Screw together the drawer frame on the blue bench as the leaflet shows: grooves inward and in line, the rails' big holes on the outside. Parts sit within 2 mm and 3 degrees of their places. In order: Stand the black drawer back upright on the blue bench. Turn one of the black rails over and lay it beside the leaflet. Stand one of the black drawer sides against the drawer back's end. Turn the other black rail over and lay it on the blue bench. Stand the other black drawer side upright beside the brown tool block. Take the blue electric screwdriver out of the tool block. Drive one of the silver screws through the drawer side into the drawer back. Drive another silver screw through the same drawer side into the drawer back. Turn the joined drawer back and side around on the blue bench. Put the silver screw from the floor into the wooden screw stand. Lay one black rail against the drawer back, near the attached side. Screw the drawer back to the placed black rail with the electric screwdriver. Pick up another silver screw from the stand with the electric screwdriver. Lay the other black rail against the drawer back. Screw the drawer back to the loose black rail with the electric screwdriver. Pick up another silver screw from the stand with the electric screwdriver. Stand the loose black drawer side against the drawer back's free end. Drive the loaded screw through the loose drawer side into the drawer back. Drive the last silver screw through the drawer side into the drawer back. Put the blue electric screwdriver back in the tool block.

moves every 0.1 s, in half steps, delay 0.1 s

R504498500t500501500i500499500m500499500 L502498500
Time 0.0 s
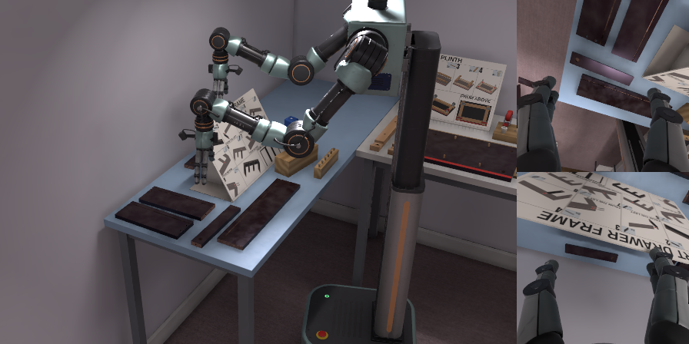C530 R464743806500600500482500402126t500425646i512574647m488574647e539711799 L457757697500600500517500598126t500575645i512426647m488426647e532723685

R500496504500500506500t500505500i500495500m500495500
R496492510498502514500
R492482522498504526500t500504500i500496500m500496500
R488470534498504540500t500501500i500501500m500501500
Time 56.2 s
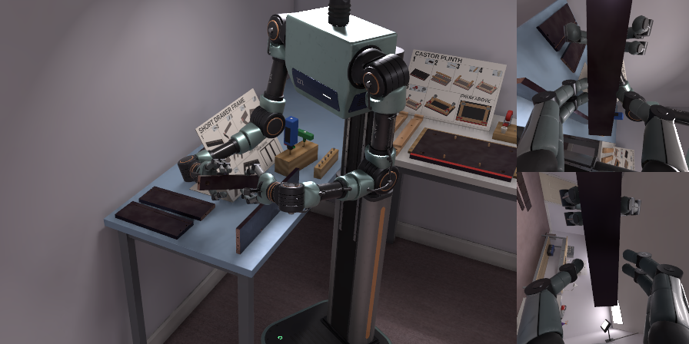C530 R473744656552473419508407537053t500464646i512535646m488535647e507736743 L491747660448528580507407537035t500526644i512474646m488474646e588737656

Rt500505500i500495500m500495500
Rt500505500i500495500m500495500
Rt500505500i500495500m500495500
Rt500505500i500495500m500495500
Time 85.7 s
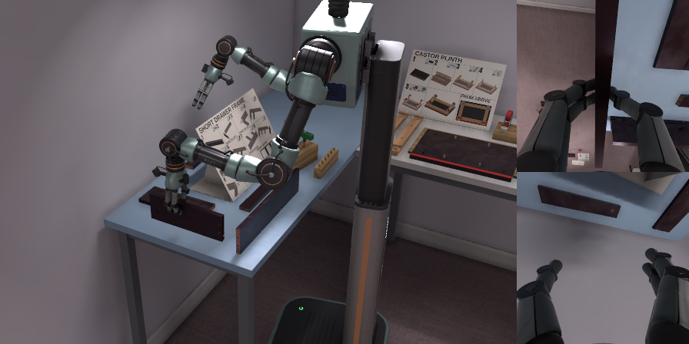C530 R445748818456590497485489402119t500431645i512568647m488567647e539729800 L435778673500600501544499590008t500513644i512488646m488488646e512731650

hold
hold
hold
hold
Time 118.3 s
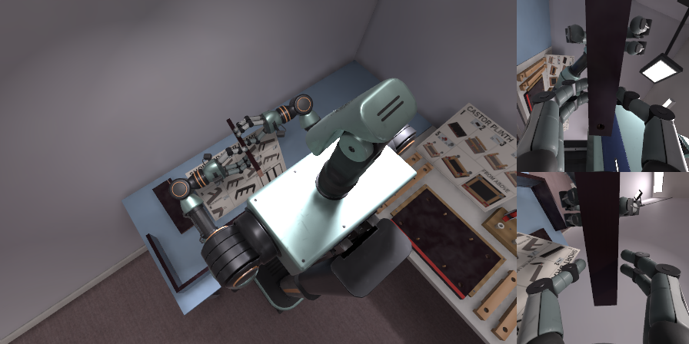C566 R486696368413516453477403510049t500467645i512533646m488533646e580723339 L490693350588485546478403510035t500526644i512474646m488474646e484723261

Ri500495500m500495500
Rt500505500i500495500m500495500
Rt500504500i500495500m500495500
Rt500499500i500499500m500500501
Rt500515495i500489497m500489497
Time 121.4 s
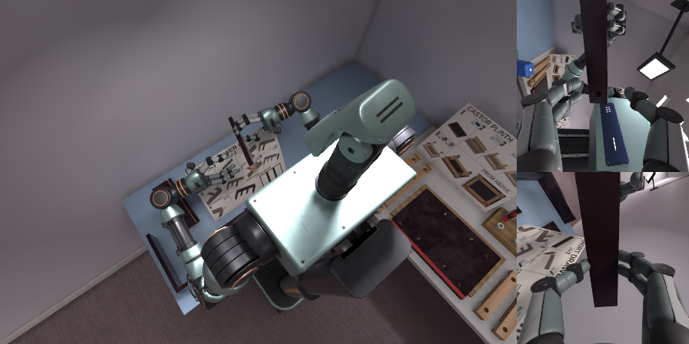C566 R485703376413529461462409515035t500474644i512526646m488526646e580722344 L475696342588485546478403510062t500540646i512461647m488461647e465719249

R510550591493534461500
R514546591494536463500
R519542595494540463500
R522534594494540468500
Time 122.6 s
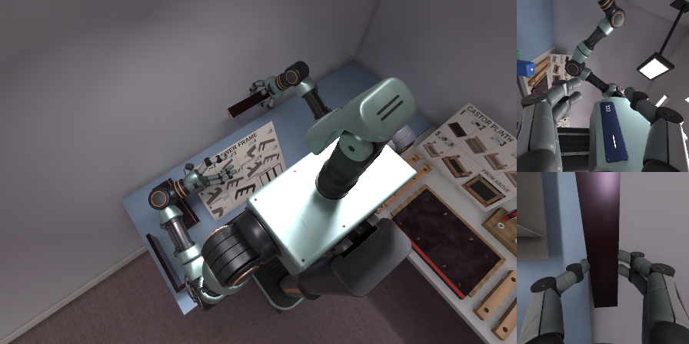C566 R501726437443579520452448570035t500474644i512526646m488527646e580715371 L474696342588485546478403510062t500540646i512461647m488461647e464718248

R550574521481536483500
R549588506476534482500t500537481m500467486
R551592496476532482500
R555594490476532482500
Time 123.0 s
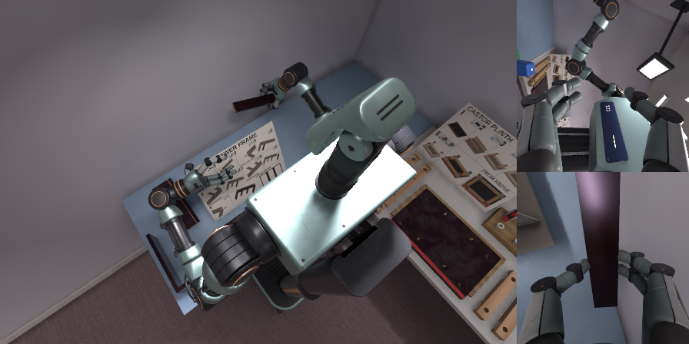C566 R511740444460589522467463587035t500474644i512526646m488526646e581714371 L474696342588485546478403510062t500540646i512461647m488461647e464718248

R558590486478532482500
R560586483479532479500
R562586477479532479500
R563582475482532480500
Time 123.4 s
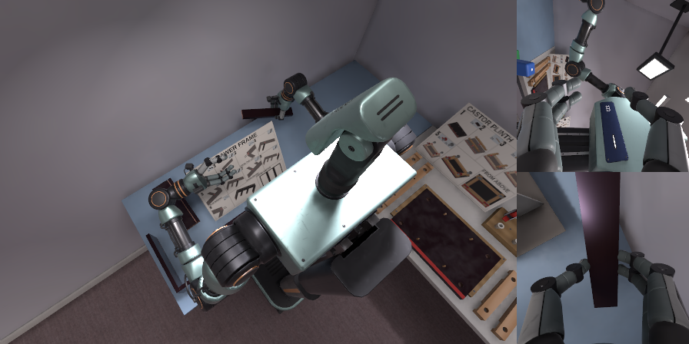C566 R523760441477596514485482597035t500474644i512526646m488526646e583716369 L474696342588485546478403510062t500540646i512461647m488461647e464718248

R567580473483532479500
R564572472483528479500
R556560473487524482500
R539538479491516486500
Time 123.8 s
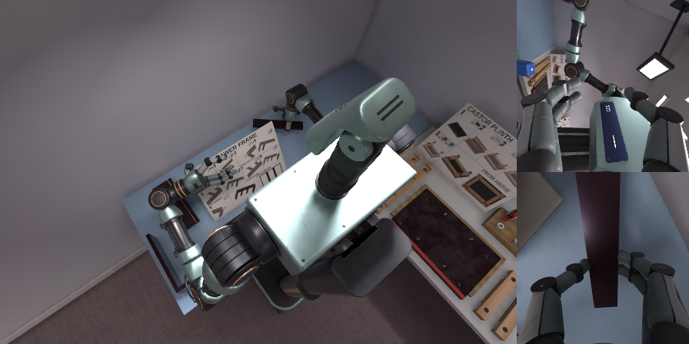C566 R537777436494600504505496600035t500474644i512526646m488526646e584717367 L474696342588485546478403510062t500540646i512461647m488461647e464718248

R522520485495510494500
R510506493498504496500 L501498497
hold
R499498498500500500500
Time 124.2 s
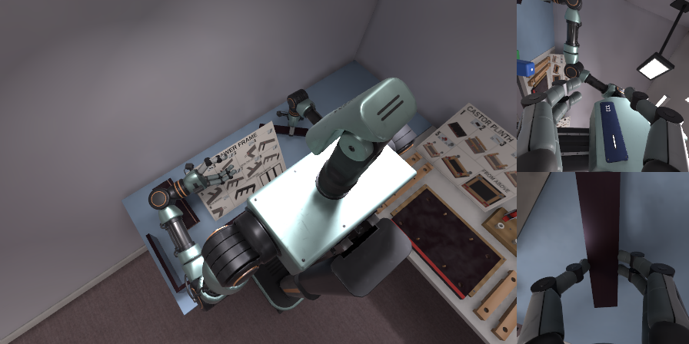C566 R543783433500600500514500599035t500474644i512526646m488526646e585717366 L474696342588485546478403510062t500540646i512461647m488461647e464718248

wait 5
R499496498
hold
hold
hold
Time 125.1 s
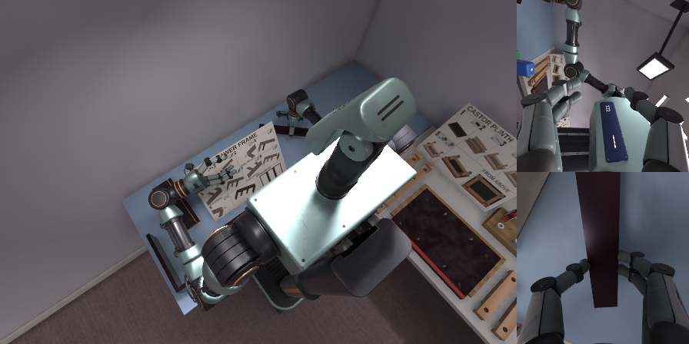C566 R542783433501600500514500599035t500474644i512526646m488526646e585717366 L474696342588485546478403510062t500540646i512461647m488461647e464718248

R502504499
R501512497501500502500
R501526497
R502536495502500504500
R502538495
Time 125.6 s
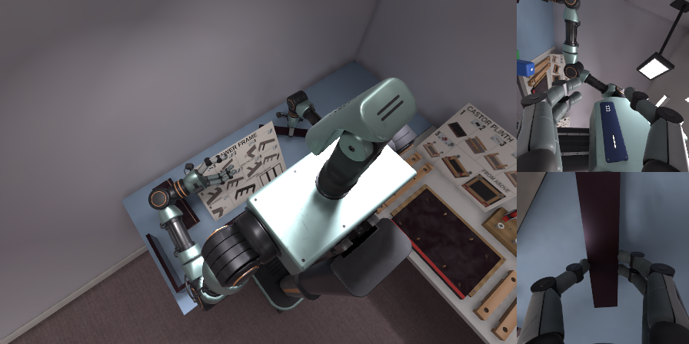C566 R542786433500600500514500599035t500474644i512526646m488526646e584717366 L474696342588485546478403510062t500540646i512461647m488461647e464718248

R502536495499500503500
R501526497499500503500
R501518497
R499510498
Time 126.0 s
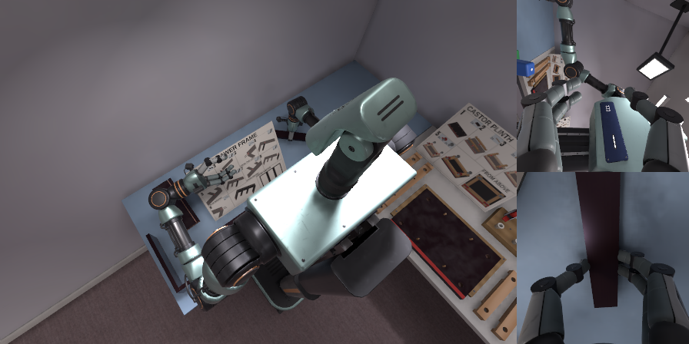C566 R542794432498600500514500599035t500474644i512526646m488526646e583717366 L474696342588485546478403510062t500540646i512461647m488461647e464718248

R500504500
Rt500537482
R502498499
hold
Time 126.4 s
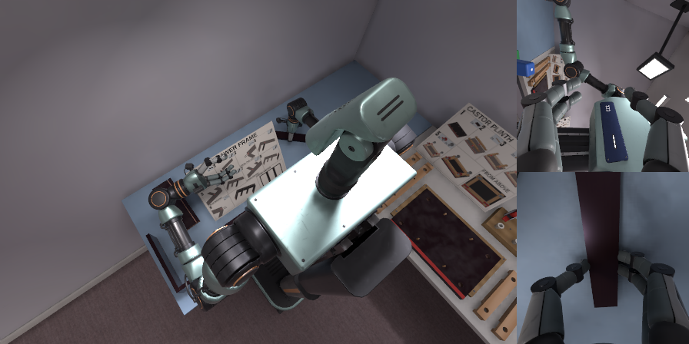C566 R542796432498600500514500599035t500474644i512526646m488526646e582717366 L474696342588485546478403510062t500540646i512461647m488461647e464718248

hold
Rt500520494i500483495m500482495
Rt500501500i500499500m500499500
Rt500499500i500501500m500501500
Rt500498499i500503500m500503500
Rt500498499i500504500m500504500
Rt500493500i500508500m500508500
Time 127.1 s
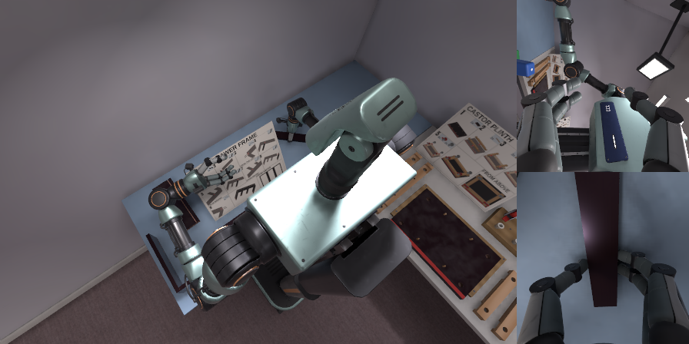C566 R542796432498600500514500599040t500471645i512528646m488528646e582717366 L474696342588485546478403510062t500540646i512461647m488461647e464718248

Rt500491501m500508500
Rt500493501m500507500
Ri500503500m500503500
hold
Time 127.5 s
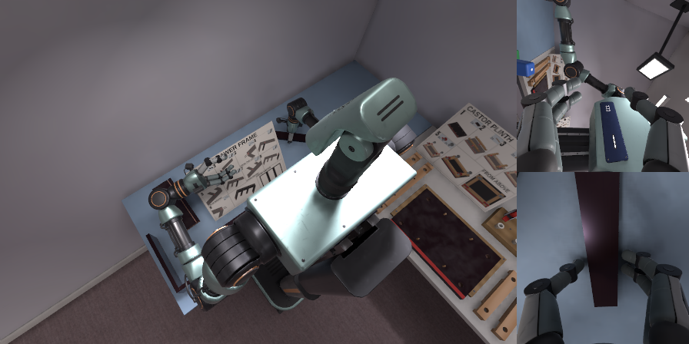C566 R542796432498600500514500599056t500463645i512536646m488536646e583717366 L474696342588485546478403510062t500540646i512461647m488461647e464718248

R501492497 L498500501498500505500t500508500i500492500m500492500
R501478497 L494506507494500512500t500517500i500483500m500483500
R501456497 L486512518491500524500t500523500i500476500m500476500
R502430499 L475518527488498536500t500521500i500479500m500479500
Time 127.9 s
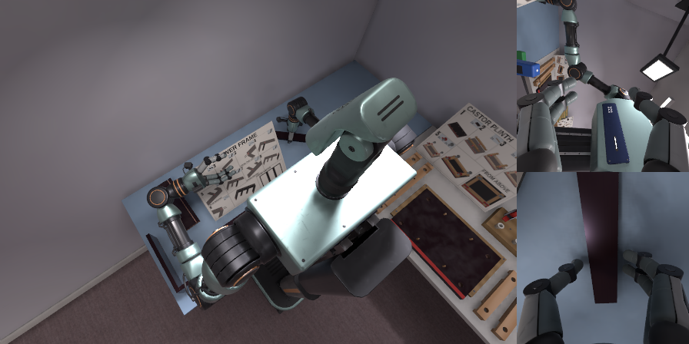C566 R542794432498600500514500599057t500463645i512537646m488537646e583717366 L474696343588489546482402512075t500547646i512454647m488454647e463718249

R502410499 L462520536484496545500m500487499
R502396499 L448520540480494551500
R501406497 L437514539478490552500
R502428499 L426508540478484552500
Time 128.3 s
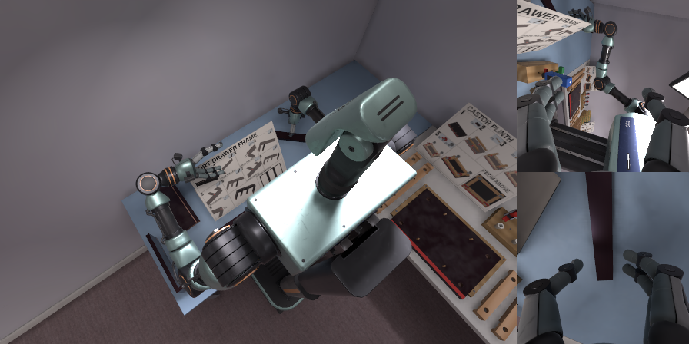C566 R542775432498600501514500599057t500462645i512537646m488537646e588717366 L464702351584525548515404524116t500567646i512434647m488434647e455716258

R501458497 L420502536481480549500
R501480497 L412496535482476546500
L411506531482476542500
L416524529485478534500
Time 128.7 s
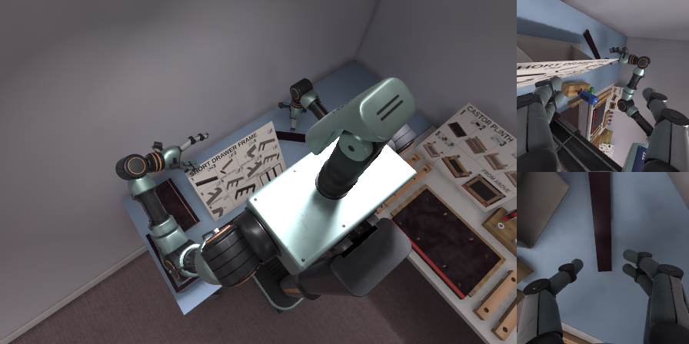C566 R542767432498600500514500599057t500462645i512537646m488537646e590716367 L446703359563558553541418541117t500568646i512434647m488434646e445711268

L426546526489480527500
R502498499 L431566522491482524500
L436580515491486522500
L438588509488490521500
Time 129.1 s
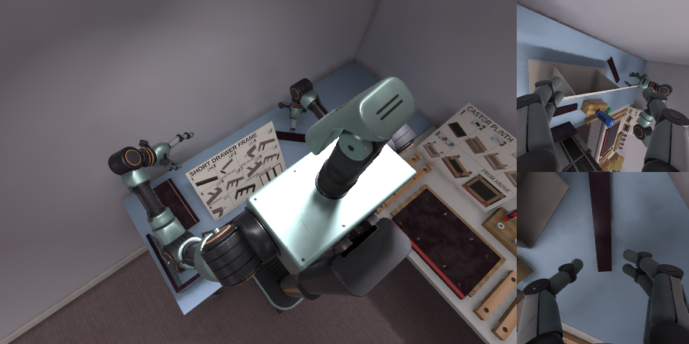C566 R542767432498600500514500599057t500462645i512537646m488537646e590716367 L429715365543572554549431554117t500568646i512434647m488434646e444710274

L441588501486492522500
L443592496482494524500
L447594487481498525500
L453594480478500524500
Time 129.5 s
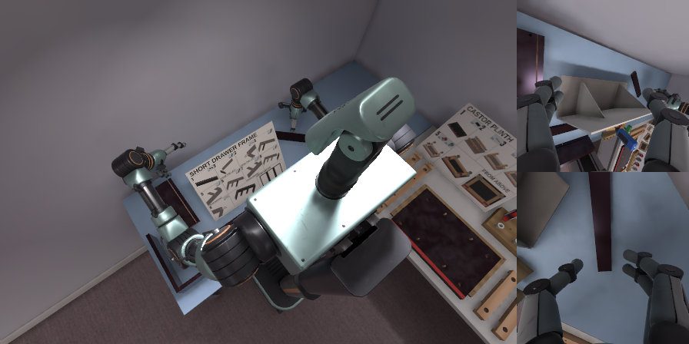C566 R542767432498600500514500599057t500462645i512537646m488537646e590716367 L417735365529584547555446563117t500568646i512434647m488434646e446711277

L457592474476502525500
L460594468474506524500
L465594459472510524500
L470592455471512523500
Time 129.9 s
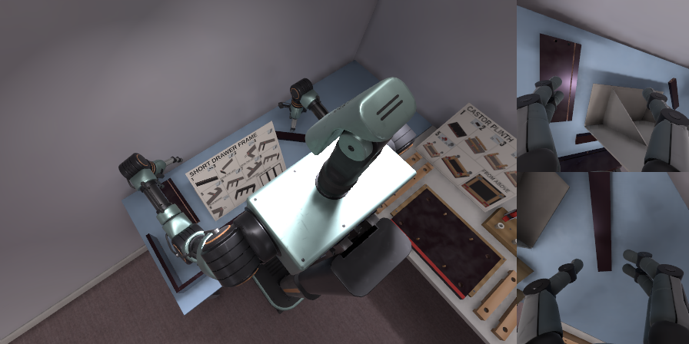C566 R542767432498600500514500599057t500462645i512537646m488537646e590716367 L407755359516594530565467569117t500568646i512434647m488434646e449712280

L473590448468516522500
L480582448467518520500
L486568451472518515500
L491548462479514512500
